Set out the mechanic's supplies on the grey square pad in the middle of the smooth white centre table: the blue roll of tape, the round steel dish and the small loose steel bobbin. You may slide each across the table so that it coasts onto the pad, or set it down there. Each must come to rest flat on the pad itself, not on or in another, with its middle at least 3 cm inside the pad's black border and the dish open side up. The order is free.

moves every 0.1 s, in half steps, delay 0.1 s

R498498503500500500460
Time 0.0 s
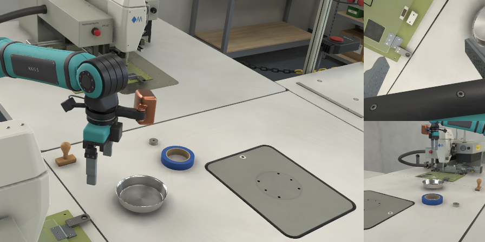C528 R471657482500600500515500599110

R500504514498500496460
R506514532494498494460
R511530561489498488463
R518546590483498482500
R523558612480498475500
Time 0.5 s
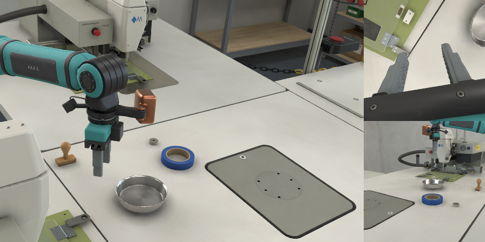C528 R473661489505600496514503599047

R527566624478496472500
R528568630476496470500
R529572633476498470500
R528570634477498469500
R528570634477500469500
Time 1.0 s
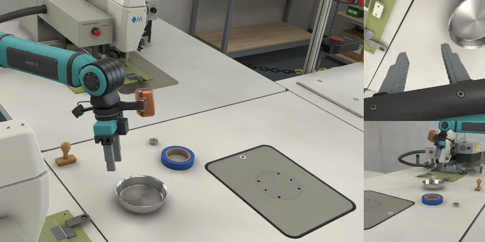C528 R479674512522596481515516598047

R528570634478500467500
R530570635478502467500
R530570635478502467500
R529570637480502468500
R528568634480502468500
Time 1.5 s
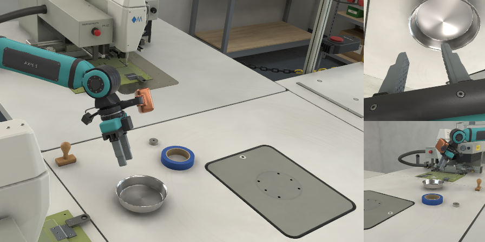C528 R484688537539586467520527594047

R527566632482502469500
R524560618485502471500
R519550600487502475500
R514534571
R508518543495500490500
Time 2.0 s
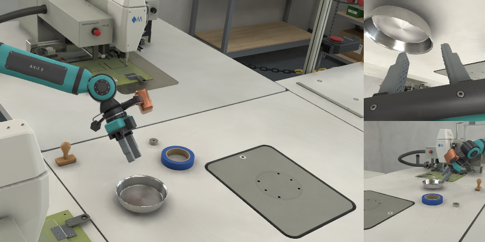C528 R489699558552574457527533590047

R503508521499500494500
hold
hold
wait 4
R497496498
hold
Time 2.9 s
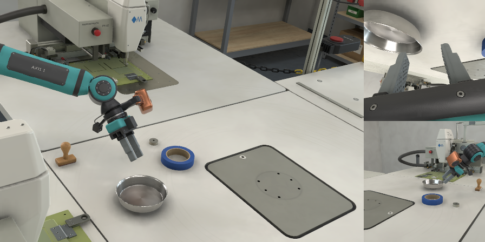C528 R489700561554572457528533590047

hold
hold
R499498497
R510504488
R524512473
R541530458
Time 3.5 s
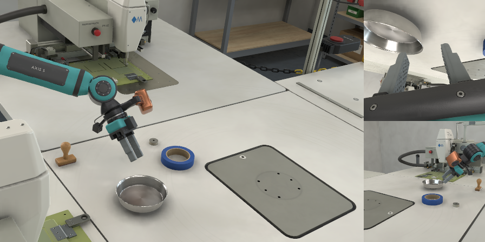C528 R491701559554572457528533590047

R551546450
R553554451
R547556456
R535546468
R525534476
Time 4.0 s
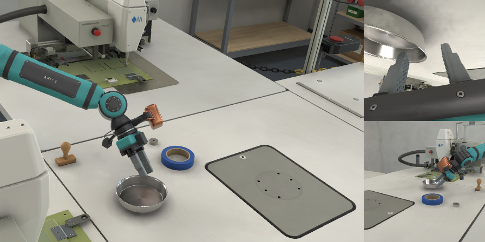C528 R500710551554573457528533590047

R514520485
R507510493
hold
hold
hold
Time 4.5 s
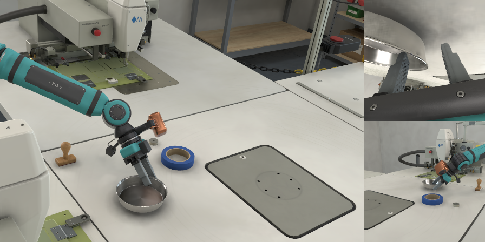C528 R502713549554572457528533590047

R497498501500500500460
R497498501500500500460
R497498501500500500463
hold
hold
hold
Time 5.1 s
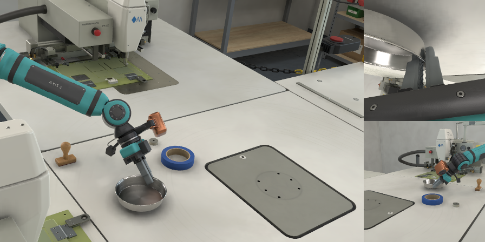C528 R502713549554573457528533590006

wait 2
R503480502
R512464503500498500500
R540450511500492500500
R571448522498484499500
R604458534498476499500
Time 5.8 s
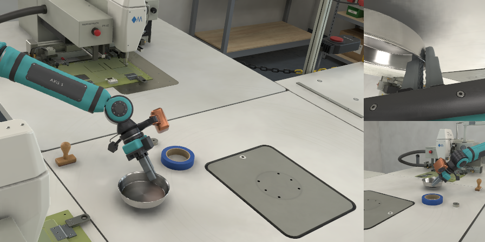C528 R506708550555573459525532591006

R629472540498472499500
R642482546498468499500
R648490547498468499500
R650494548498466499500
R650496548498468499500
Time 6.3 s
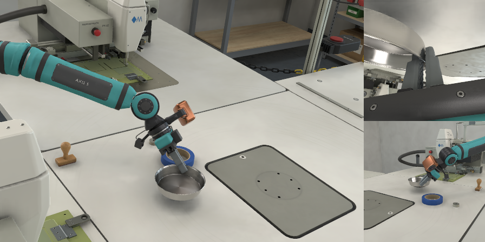C528 R532705558562573470507533594000

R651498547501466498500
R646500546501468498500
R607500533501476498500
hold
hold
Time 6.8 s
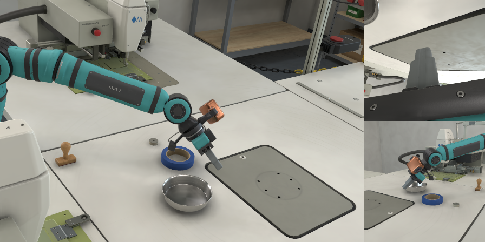C528 R557705566566573482490533594000

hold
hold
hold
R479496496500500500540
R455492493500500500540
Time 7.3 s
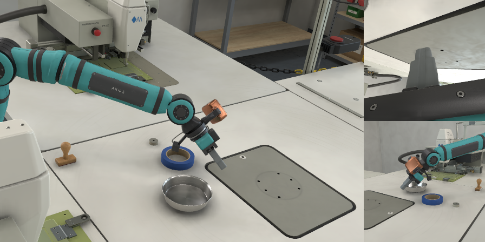C528 R557705566567573482489532594000

R420488487500500500540
R392484483500500500527
R373482480
R362482478
R362484478500500500500
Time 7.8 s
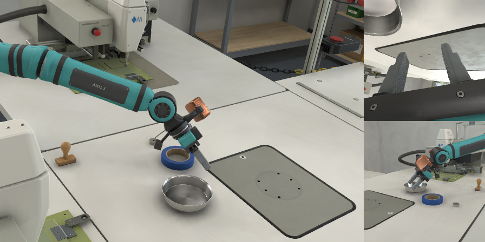C528 R539703563567572482489533594048

R366484479
R386488482
R407490486
R439494492
hold
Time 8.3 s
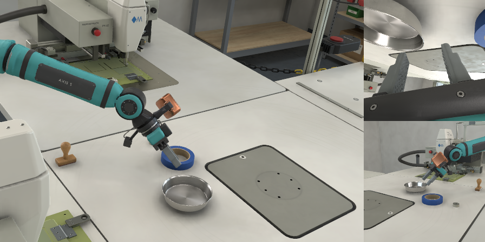C528 R518700560567572483489533594048

hold
hold
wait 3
R509508496
R523520491
R537538486
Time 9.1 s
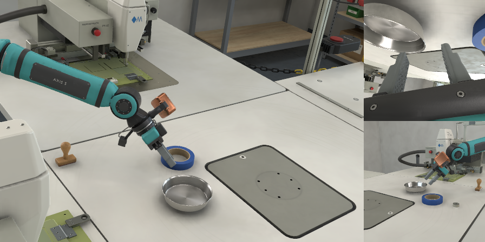C528 R517701559567572482489533594048

R549550484
R549552484
R545548486
R535538489
R526528493
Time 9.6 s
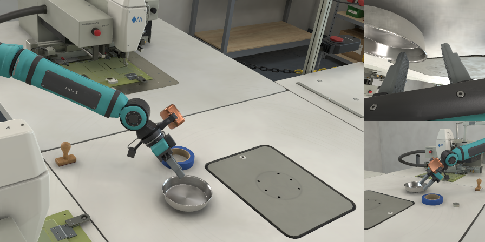C528 R526710557566573482489533594048

R517516496
R508508498
hold
hold
hold
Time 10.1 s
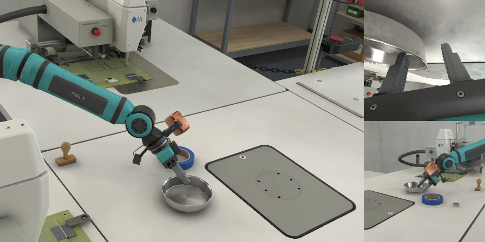C528 R529713556567572482489533594048

R498498499500500500460
R498498499500500500460
R498498499500500500460
R497498501500500500475
hold
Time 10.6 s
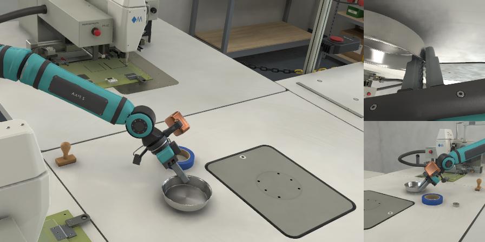C528 R529713556567573482489533594006

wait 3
R502480501
R509464504501500498500
R536450514501498498500
R566448523498494499500
R600456533498492499500
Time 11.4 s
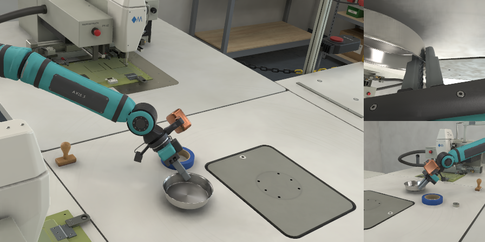C528 R531709557567573484489532594006

R623472541498492499500
R635482546498490499500
R641490550498490499500
R642494548498490499500
R642496548499490497500
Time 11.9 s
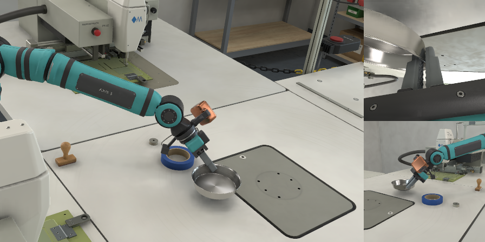C528 R555705565567573487483532593006

R635504546499490497500
R622512540
R598524532499494497500
R574534526499494497500
R546536517
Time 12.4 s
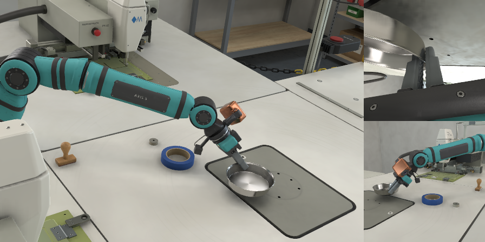C528 R579708573568573491478532592006

R525532509
R509522504498500499500
hold
R498502499
R497500498498500499500
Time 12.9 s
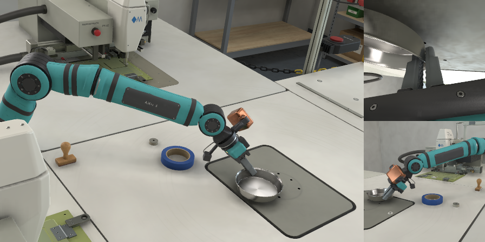C528 R584713574568572491477532592006

hold
hold
R498496499
hold
hold
hold
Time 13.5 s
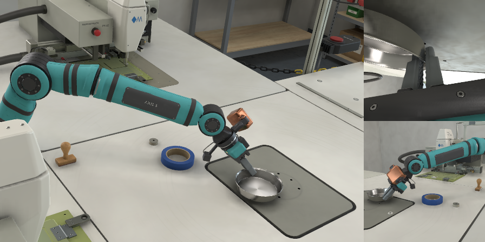C528 R583713574568573491477533592006

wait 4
R498496499500500500540
R498496499500500500540
R498498499500500500540
R497498501500500500531
hold
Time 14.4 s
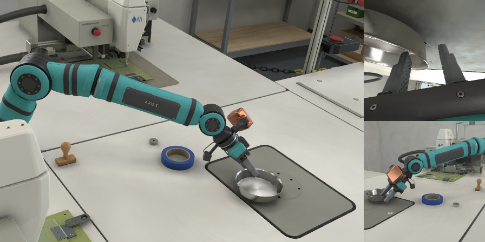C528 R584713574568573491477533592058

hold
hold
R488488500
R474474500
R446454506501500498500
R417436515503500499500
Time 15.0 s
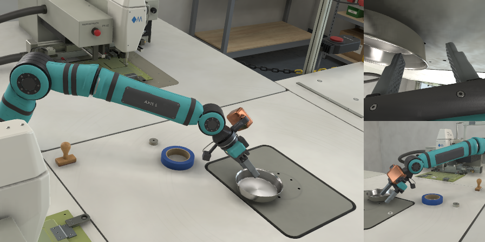C528 R582712575568573491477533592060

R391436530506500502500
R371446541511500502500
R362466552512502503500
R357482560515502502500
R355494564515502502500
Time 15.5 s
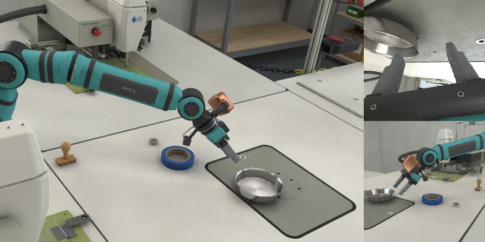C528 R561702581568573494478528593060

R354500565517502504500
R354502565517502504500
R354502568518502502500
R354502568518500502500
R353502567518500502500
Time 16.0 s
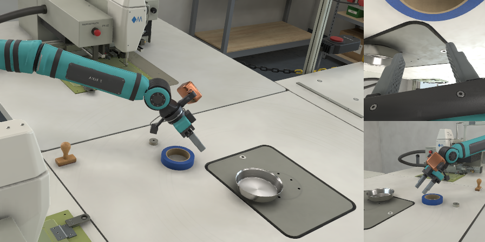C528 R534702594567574501479518596060

R354502565518500502500
R354502565518500502500
R356502565518500502500
R359502564516500501500
R375502558516500501500
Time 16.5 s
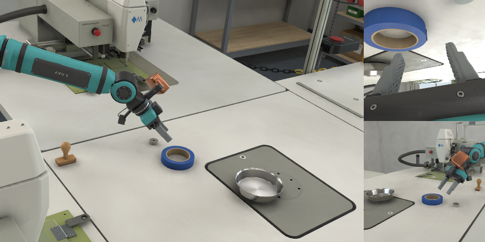C528 R507703606567574509479507598060

R395502549
R425500535509500501500
R457500520
hold
R492498502
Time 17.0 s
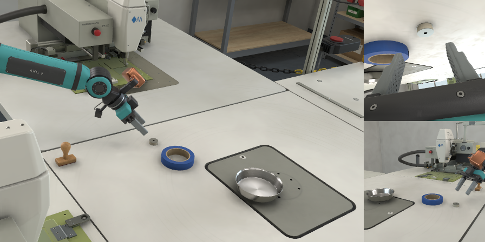C528 R490703614567573514479501598060

hold
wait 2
R500500500
R508510503
R518524505
R533540507
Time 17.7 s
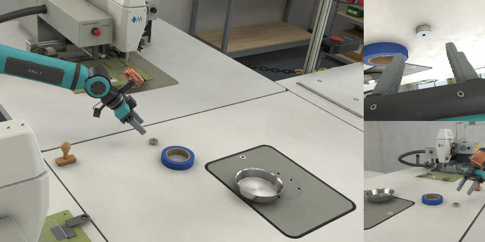C528 R490704614567573514479500598060

R544552509
R547554509
R544550509
R536538507
R527528506
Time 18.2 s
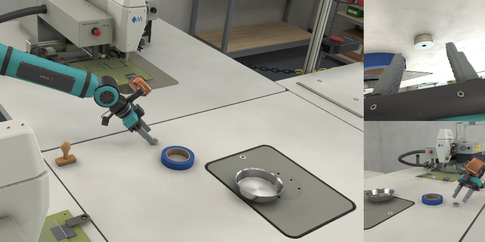C528 R499714616567573514479500598060

R517516504
hold
hold
hold
hold
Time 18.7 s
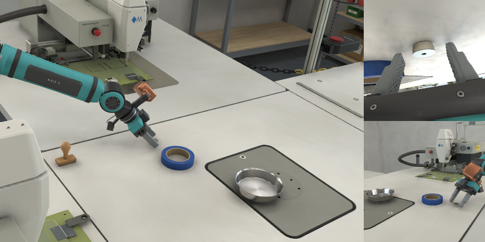C528 R502717616567573514479500598060

R498498499500500500460
R498498499500500500460
R498498499500500500460
R498498499500500500461
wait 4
R500480500
R509464501500502500500
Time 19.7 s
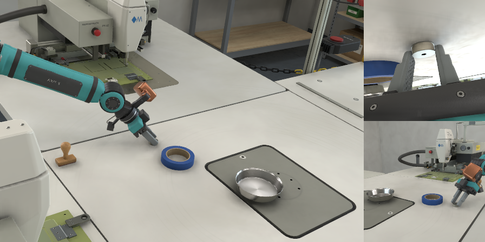C528 R502717616567573514479500598031

R533450504501506498500
R564450508500512500500
R601460513500516500500
R626474514500520500500
R641486514501522498500
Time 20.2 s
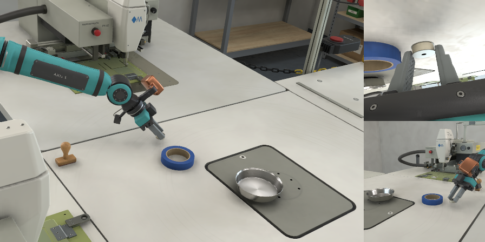C528 R512709618567574510485500599031

R646492513499524497500
R647496504499524497500
R648496495499524497500
R648498481499524497500
R646498468499524497500
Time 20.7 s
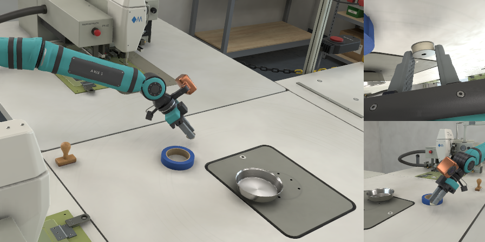C528 R539709619568574500500500600031

R643498454499524497500
R639496442501524498500
R634496432501524498500
R628498426500524500500
R620504427498522499500
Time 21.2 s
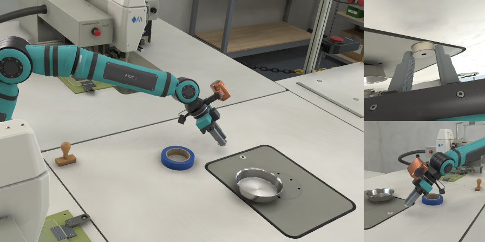C528 R566709610567574490516499599031

R608512431498522499500
R588524445499516497500
R564534456499512497500
R540538471499508497500
R520534484
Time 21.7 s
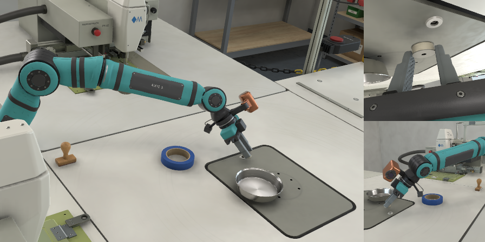C528 R585713599565573482527500596031

R506524494
hold
hold
hold
hold
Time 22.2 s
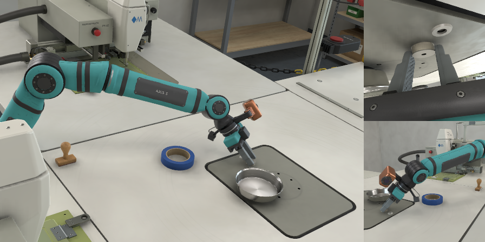C528 R587717598566573480529500596031

R498498499500500500521
hold
hold
hold
R491488499
R479474503
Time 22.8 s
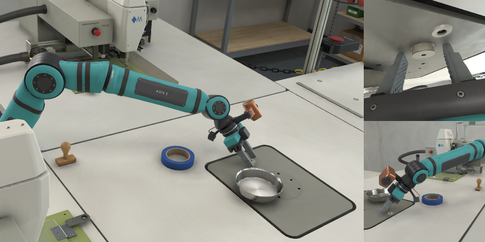C528 R587717598565573480529500596052

R456456510
R428438516501498503500
R403432518502496504500
R382436517503494507500
R367450515504494509500
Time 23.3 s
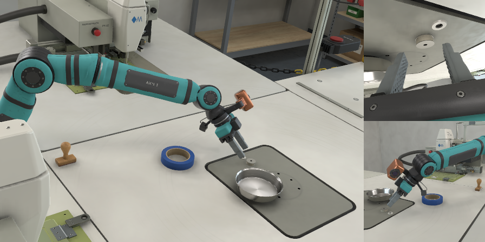C528 R574707601565574482527500596052

R358466511503492514500
R353478510504490517500
R350486508504488517500
R350488508504488517500
R348490507504488517500
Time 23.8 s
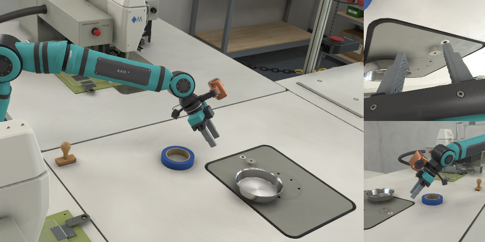C528 R547703603559580487521500598052

R351488507504490517500
R355490507504490517500
R370490507505490515500
R390492505503492514500
R420494503
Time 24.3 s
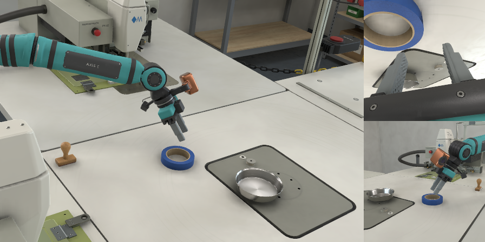C528 R521701604552585493514500599052

R451496502
hold
hold
hold
hold
R507510497
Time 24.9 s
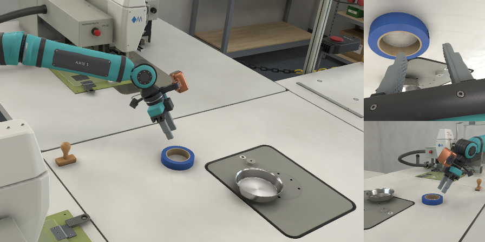C528 R515701605550586493513500599052

R515526495
R528548494
R533562493
R536564492
R532558494
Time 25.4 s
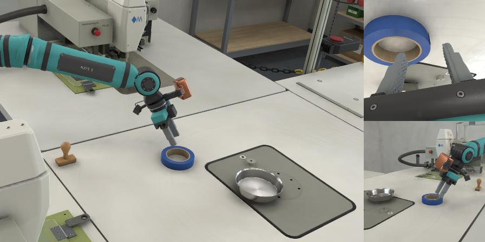C528 R520710604550587493513500599052

R527544496500498500500
R518534497
R511520498
hold
hold
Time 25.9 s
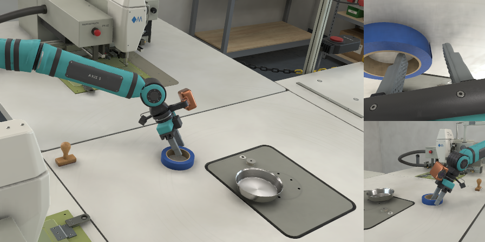C528 R524717603550587494513500599052

hold
hold
R498498499500500500460
R498498499500500500460
R498498499500500500461
hold
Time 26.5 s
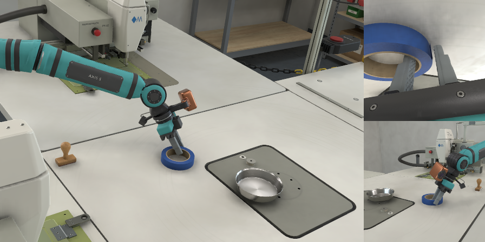C528 R524717603550587494513500599020

hold
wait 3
R501482498
R508468498
R532454494500498500500
R561450489500494500500
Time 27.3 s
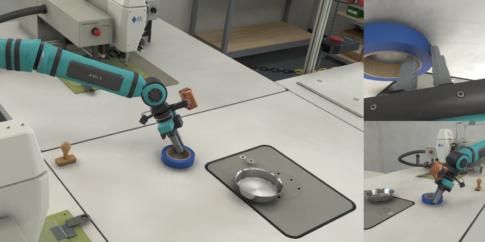C528 R526714603550587494512500599019

R595458485500492500500
R619470481500488500500
R632482480501488498500
R634494479499486497500
R627504479499488497500
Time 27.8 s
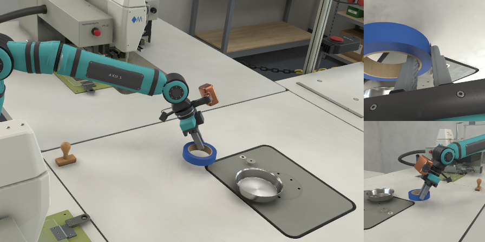C528 R547709600549587498505500600019

R616514482499488497500
R592526486
R570534488501494498500
R541536491
R522532495
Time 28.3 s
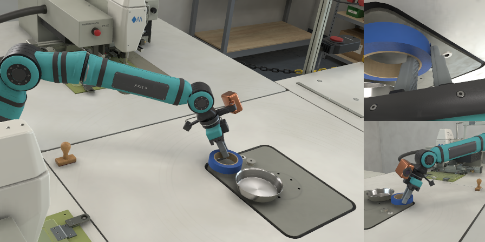C528 R565714598550587500500500600019

R507522497498498499500
hold
hold
hold
R498500499500500500539
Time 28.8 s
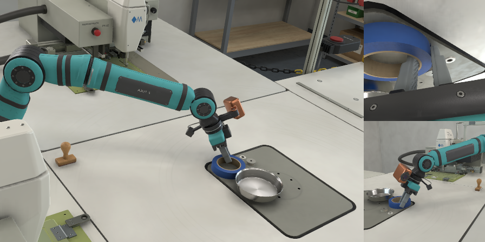C528 R566717597550586500499500600019

hold
hold
R498496499
R497492498
R487478499
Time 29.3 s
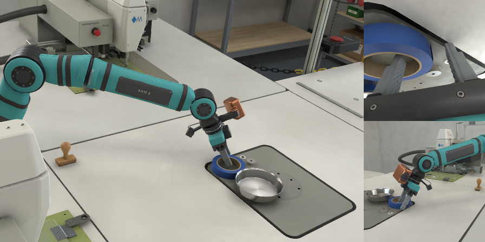C528 R566717597550587500499500600058

R475458498
R453428499
R436404497
R417390497
R403388495
